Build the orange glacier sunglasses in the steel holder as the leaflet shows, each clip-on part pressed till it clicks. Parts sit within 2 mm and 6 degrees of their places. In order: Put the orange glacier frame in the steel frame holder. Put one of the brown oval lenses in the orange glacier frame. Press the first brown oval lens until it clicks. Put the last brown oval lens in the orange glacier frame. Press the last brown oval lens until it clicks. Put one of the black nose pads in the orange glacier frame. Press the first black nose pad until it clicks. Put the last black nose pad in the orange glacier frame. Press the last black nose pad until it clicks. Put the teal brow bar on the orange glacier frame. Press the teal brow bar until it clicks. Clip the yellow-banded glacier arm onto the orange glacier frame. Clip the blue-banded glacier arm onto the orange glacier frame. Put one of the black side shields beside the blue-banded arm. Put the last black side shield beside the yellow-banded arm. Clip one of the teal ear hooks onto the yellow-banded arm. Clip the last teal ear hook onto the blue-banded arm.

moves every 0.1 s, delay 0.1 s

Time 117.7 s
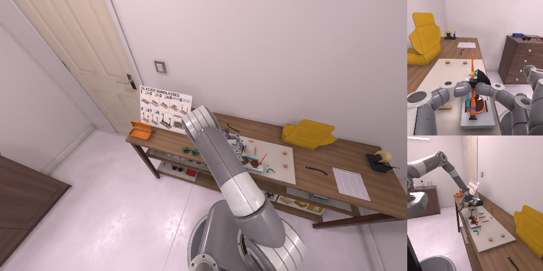C553 R558679364591523466465500406006t500481658i530595676m500510660r470595677e497585327

R500504500
hold
hold
hold
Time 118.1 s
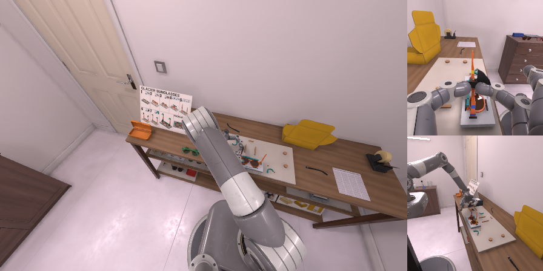C553 R558681364591523466465500406006t500481658i530595676m500510660r470595677e497586328

R500504500500499500500
R500509500500498500500
R500513499
R500515499
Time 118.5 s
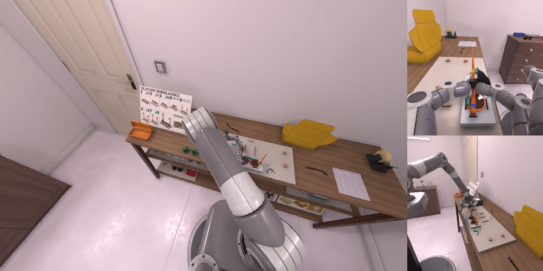C553 R558683364592523468467500406006t500481658i530595676m500510660r470595677e496587328

R500517500
R500518499
R500519498
R500520498
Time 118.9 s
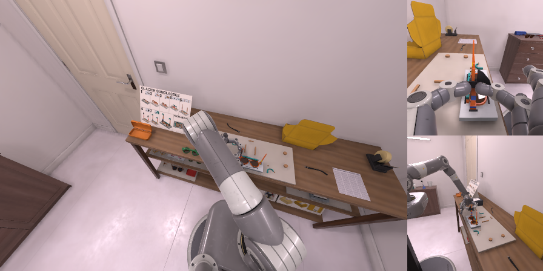C553 R558690364592523468467500406006t500481658i530595676m500510660r470595677e496593330

R500519499
R500517500
R500514500
R500512500
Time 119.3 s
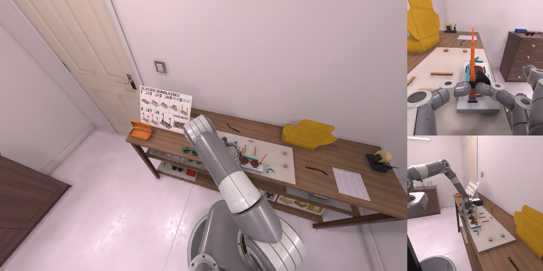C553 R557699363592523468467500406006t500481658i530595676m500510660r470595677e496600332

R500509500
R500507500
R500504500
R500502500
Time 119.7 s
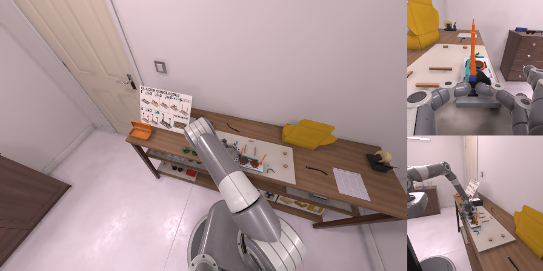C553 R557703363592523468467500406006t500481658i530595676m500510660r470595677e496604333

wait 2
Rt500507496i500499501m500490494
Rt500503499i500499500m500496498
Rt500499500i500500499m500501500
Rt500498500i500501500m500502500
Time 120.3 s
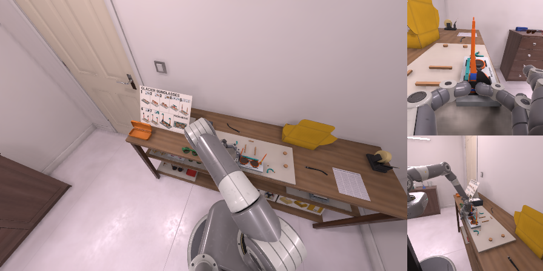C553 R557704363592523468467500406006t500481659i530595676m500510660r470595677e496604333

R500500500500500499500t500496500i500501500m500504500
Rt500493500i500507497m500510500r500507497
Rt500486501i500516491m500517500r500517491
Rt500488500i500517490m500516500r500521487
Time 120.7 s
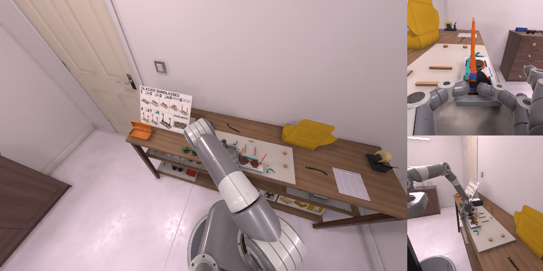C553 R557704363592522468467500406013t500478659i530596675m500514660r470596676e496605333

R498499501t500493499i500516490r500518488
R494498502i500512491r500513489
R489494503t500499500i500510493r500509493
R486489504501500500500i500508494r500506495
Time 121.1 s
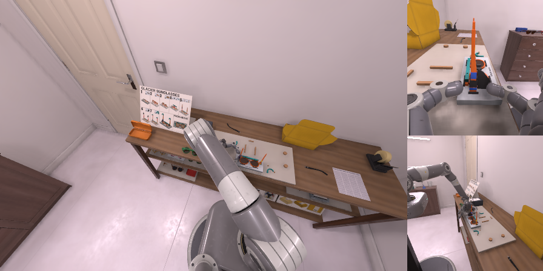C553 R556703364592522468467500406039t500468658i530616663m500530660r470619662e496605332

R486483505508502501500i500505496
R489479505515504501500
R489474506523507500500
R487470507529510500500
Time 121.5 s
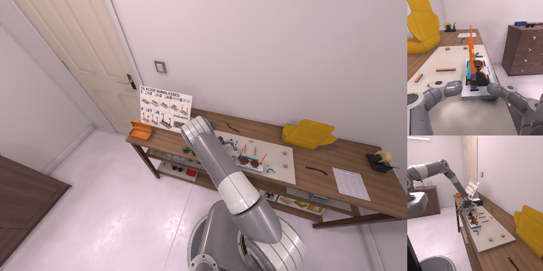C553 R550696366591527468464511407040t500467658i530624658m500530660r470625657e494598330

R486470508532512501500
R487472508533514501500
R488475508534516501500
R489479508533517502500
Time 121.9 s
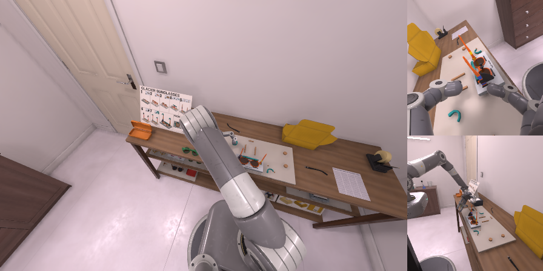C553 R544684369585543470449552431040t500467658i530624657m500530660r470625657e496581325

R490482508532519502500
R492485508531521502500
R492487508531522503500
R492489508530523503500
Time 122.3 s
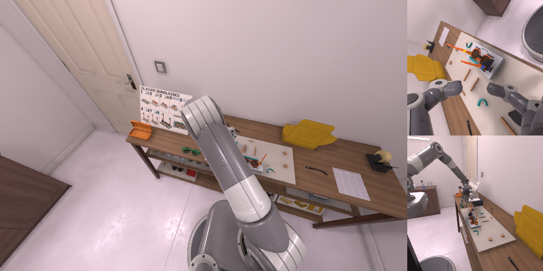C553 R539676373575560472435574481040t500467658i530625657m500530660r470625657e499569320

R493492507528525503500
R493495507527526504500e505485491
R494497508526527504500e504487491
R493498507525528505500
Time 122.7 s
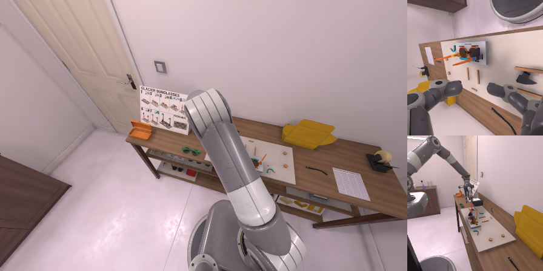C553 R536673376562574476436566539040t500467658i530625657m500530660r470625657e502561315

R494501507523529505500
R495504507522530506500
R495508507521531506500
R495511506519532506500
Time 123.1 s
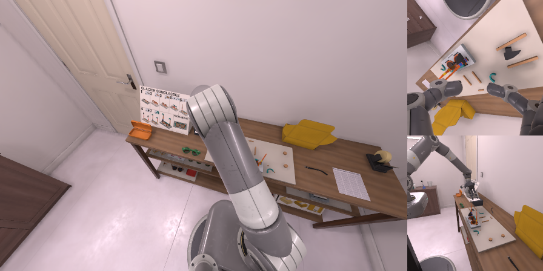C553 R532674380547586481461539583040t500467658i530625657m500530660r470625657e504557313

R496515506517533507500
R496520506516533508500
R496526506514534508500e502505506
R496531505513533508500e501509509
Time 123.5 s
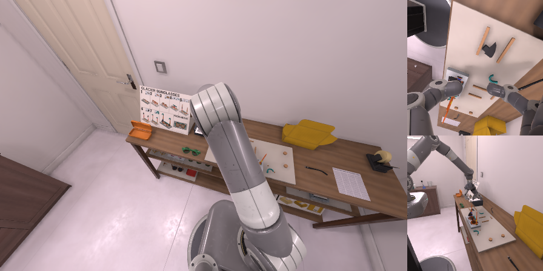C553 R530681383530594486507512599040t500467658i530625657m500530660r470625657e506556314

R496534505510529508500e502510511
R498534503508525507500
R499529502506518505500
R499522501503511504500
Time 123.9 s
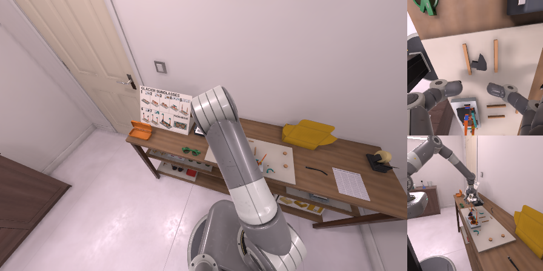C553 R528696385514599491551501586040t500467658i530625657m500530660r470625657e506562319

R499511500502505503500
R500503500501501501500
hold
hold
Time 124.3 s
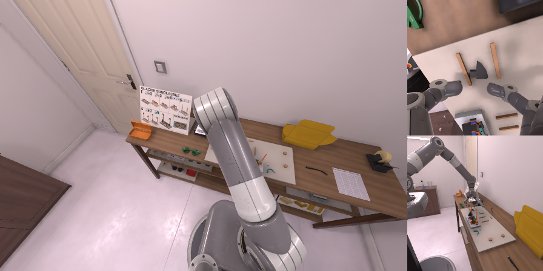C553 R527701386510599493560500580040t500467658i530625657m500530660r470625657e507564321

R500506500t500505500m500495500
R500511499t500506500
R500514499m500495500
R500515500t500504500m500495500
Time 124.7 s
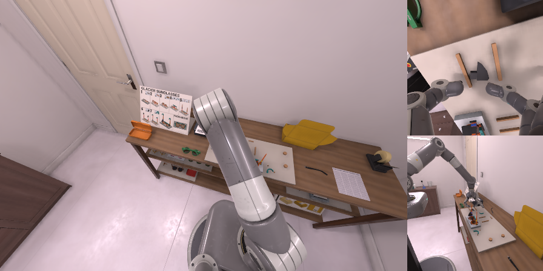C553 R527704386510599493559500581034t500470658i530625657m500527660r470625657e507566322

R500514500m500495500
R500511500t500503500m500495500
R499507500t500503499m500495499
R500504500t500504499m500495499
